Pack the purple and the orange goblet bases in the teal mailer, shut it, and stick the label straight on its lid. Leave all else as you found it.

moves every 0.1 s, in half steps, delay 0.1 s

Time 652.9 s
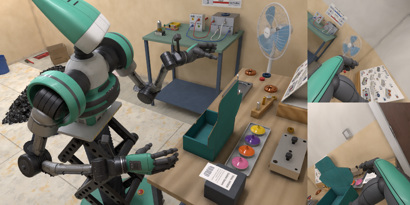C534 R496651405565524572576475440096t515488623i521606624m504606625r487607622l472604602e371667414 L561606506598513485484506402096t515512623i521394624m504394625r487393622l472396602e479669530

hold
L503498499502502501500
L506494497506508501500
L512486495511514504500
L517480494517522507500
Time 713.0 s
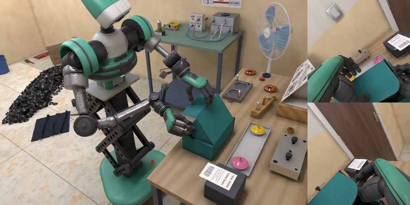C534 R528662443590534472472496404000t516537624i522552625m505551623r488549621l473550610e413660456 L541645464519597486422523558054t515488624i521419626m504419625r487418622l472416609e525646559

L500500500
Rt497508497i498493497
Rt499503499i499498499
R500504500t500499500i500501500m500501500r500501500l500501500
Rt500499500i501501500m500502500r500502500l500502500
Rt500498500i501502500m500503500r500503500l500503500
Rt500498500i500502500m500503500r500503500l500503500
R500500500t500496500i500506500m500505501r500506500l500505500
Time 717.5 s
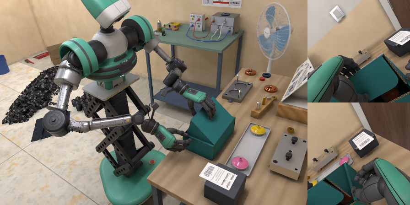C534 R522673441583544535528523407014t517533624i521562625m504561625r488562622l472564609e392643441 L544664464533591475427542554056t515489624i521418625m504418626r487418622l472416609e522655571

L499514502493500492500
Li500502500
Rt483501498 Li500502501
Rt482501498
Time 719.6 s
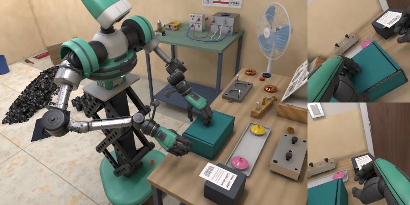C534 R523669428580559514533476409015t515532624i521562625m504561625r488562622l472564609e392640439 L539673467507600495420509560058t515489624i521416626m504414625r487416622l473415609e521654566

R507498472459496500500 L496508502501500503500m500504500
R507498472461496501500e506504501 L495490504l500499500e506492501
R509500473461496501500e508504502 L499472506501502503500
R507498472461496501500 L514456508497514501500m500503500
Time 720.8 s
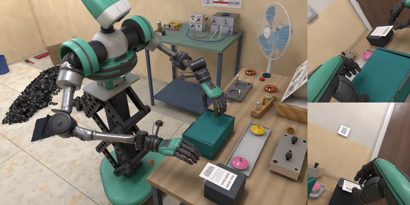C534 R527668409579554472541418460015t515532624i521562625m504561625r488562622l472564609e396647443 L556662471505598483455518588059t515490624i521416626m504417625r487416622l473413609e530648579

R504498489482498499500 L554488510491538495500
L556490511489540496500
R501500498497500501500 L556486511489540496500
L551488511490536497500
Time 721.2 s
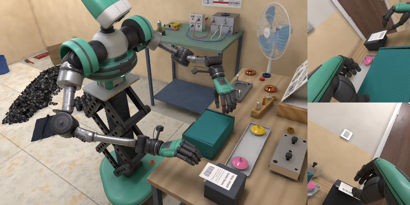C534 R528668407580550467541414469015t515532624i521562625m504561625r488562622l472564609e398647443 L567660473503597475481525595059t515490624i521416626m504416625r487416622l473413609e533643583

L546488508493532496500
L534494505495526497500
L523494504495518497500
hold
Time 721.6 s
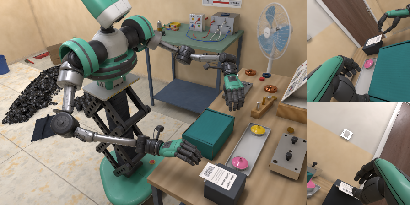C534 R528668407580551467541414469015t515532624i521562625m504561625r488562622l472564609e398647443 L576658474499595470501530595059t515490624i521416626m504416625r487416622l473413609e535640580

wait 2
L500500500
hold
R501508498t500494500i500506500m500507500r500506500l500506500 Lt500494500i500505500m500505500r500505500l500505500
R505524496t500493500i500507500r500507500l500507500 L500498500500502500500
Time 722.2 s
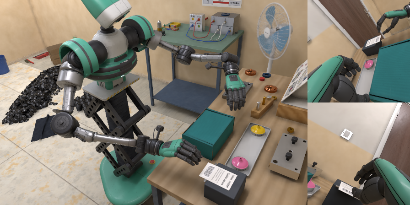C534 R528668407580550467541414469015t515532624i521562625m504561625r488562622l472564609e398647443 L577658474499595469503531595059t515490624i521416626m504416625r487416622l473413609e535639579

R512538491 Li500505500m500505500r500505500l500505500
R522546485 Lt500496500i500505500m500505500r500505500l500505500
R530538480 Lt500497500i500505500m500505500r500505500l500505500
R531524478 Lt499497500i500505500m500505500r500505500l500505500
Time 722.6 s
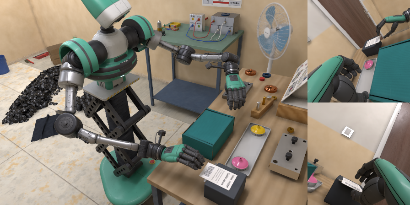C534 R530674405580550467541414469028t515525624i521568625m504568625r488568622l472571609e402650445 L577657474499595469504531595047t516484624i521422626m504422625r487422622l473420609e536639579

R529508477 Lt499497500i500506500m500505500r500505500l500505500
R524504482 Lt500496500i500506500m500505500r500506500l500505500
R519500488 Lt500496500i500506500m500505500r500506500l500505500
R508500493 Lt500496500i500506500m500505500r500506500l500505500
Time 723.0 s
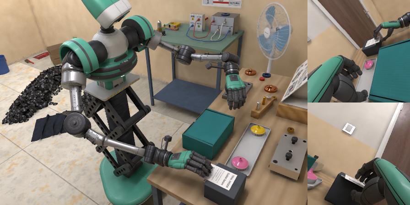C534 R536678401580550467541414469028t515525624i521569625m504568625r488569622l472571609e410650445 L577657474499595469504531595036t515480624i521429626m504429625r487428622l473427609e536639579

Lt500496500i500506500m500505500r500506500l500505500
Lt500496500i500506500m500505500r500506500l500505500
Lt500496500i500506500m500505500r500506500l500505500
Lt500496500i500506500m500505500r500506500l500505500
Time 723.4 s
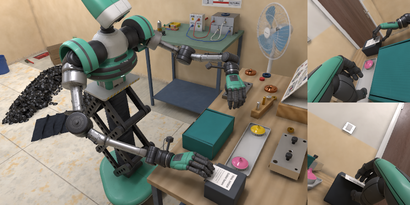C534 R537678400580551467541414469028t515525624i521569625m504568625r488569622l472571609e412649445 L577657474499595469504531595025t515475624i521436626m504435625r487436622l472433609e536639579

Lt500496500i500506500m500505500r500505500l500505500
Lt500495500m500505500l500505500
Lt500495500m500504500
Lt500495500
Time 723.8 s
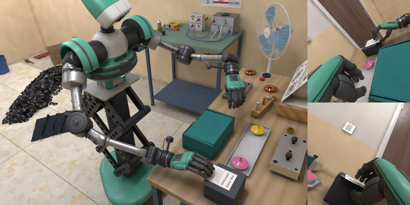C534 R537678400580551467541414469028t515525624i521569625m504568625r488569622l472571609e412649445 L577657474499595469504531595013t515471624i521443626m504441625r487442622l472439609e536639579

Lt500495500
Rt500502500i500497500m500498500r500497500l500497500 L499500502t500497500
R500496500t500505500i500495500m500495500r500495500l500495500 L496500502500498500500t500496499i500502499m500501500
R500492500i500495500r500495500l500495500 L494498506t500498500i500500499m499500500
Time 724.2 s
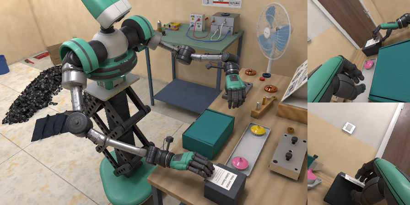C534 R537678400580551467541414469028t515525624i521568625m504568625r488568622l472570609e412649445 L577658474499595469504531595006t515465624i521444626m504444625r487443622l472441609e536639579

R499490502t500504500i500494500m500495500r500495500l500494500 L494498506500498500500i500499500m499500500
R499490502t500503500i500494500m500495500r500495500l500494500 L498498503m500499500
R499490502t500503500i500494500m500495500r500495500l500494500
R500490500t500503500i500494500m500495500r500495500l500494500 Lm501500500
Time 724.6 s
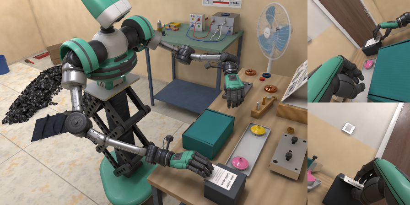C534 R537676400580551467541414469016t515531624i521561626m504561625r488562622l472563610e411649445 L576657475499595469502531595004t515463624i521444625m503444625r487443622l472441609e535640581

R498490499t500504500i500494500m500495500r500495500l500494500
R497490501t500504500i500494500m500495500r500495500l500494500
R499490502t500504500i500495499m500495500r500494500
R499490502t500504500m500495500
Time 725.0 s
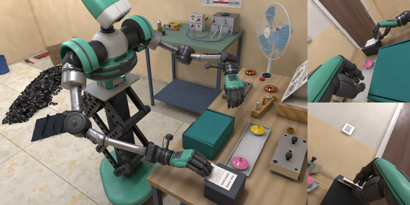C534 R537674400580551467541414469005t515535624i521554626m504555625r488555622l472556610e410649445 L576657475499595469502531595005t515463624i521443626m504444625r487443622l472441609e535640580

Rt500504500i500498500
R500496500t500505500
R501482498t500505500i501500500
R504462498t500503499i500497499r500497500l500497500
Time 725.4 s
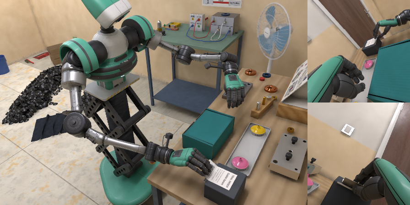C534 R537673400580551467541414469000t515538625i521552626m504552626r488551622l472553610e410649444 L576657475499595469502531595004t515463624i521443626m504444625r487443622l472441609e535640580

R505442496t501507497i500495498m501496498r500496500l500495500
R505430496t501511496i499494498
R505422496t502514495
R507424499e497470477
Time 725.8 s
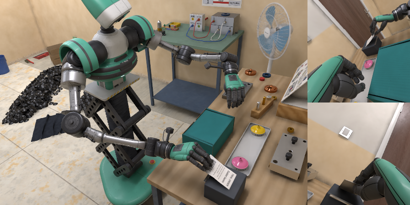C534 R538663399580551467541414469000t515537625i521548625m504550625r487548622l472549610e409648443 L576657475499595469502531595004t515463624i521443626m504444625r487443622l472441609e535640580

R509430517498500499500e496464475
R511440541m500496498
R511462573
R511482598
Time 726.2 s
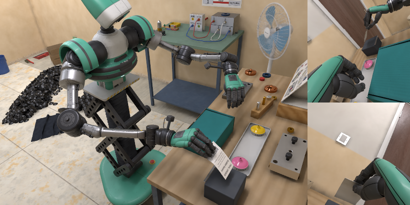C534 R539649402580550466541414470000t515539624i521549625m504550625r488547622l472549610e408642439 L576657475499595469502531595004t515463624i521443626m504444625r487443622l472441609e535640580

R509496613499500497500
R510500616e514518512
R511500614499500497500e519518515
R514498614e525522517
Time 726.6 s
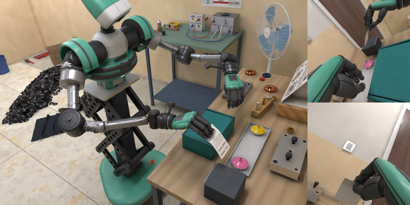C534 R542647423580549466540413470000t515539624i521549625m504550625r488547622l472549610e408643440 L576657475499595469502531595004t515463624i521443626m504444625r487443622l472441609e535640580

R512498613498498499500e528528523
R512498613497498498500e533530528
R511496607e534526529
R509500597499500497500e535526531
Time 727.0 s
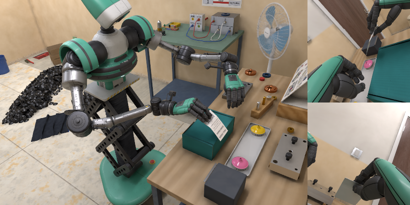C534 R544646446581548466539413471000t515539624i521549625m504550625r488547622l472549610e414648444 L576657475499595469502531595004t515463624i521443626m504444625r487443622l472441609e535640580

R508500576e529520526
R505498551
R502498524
hold
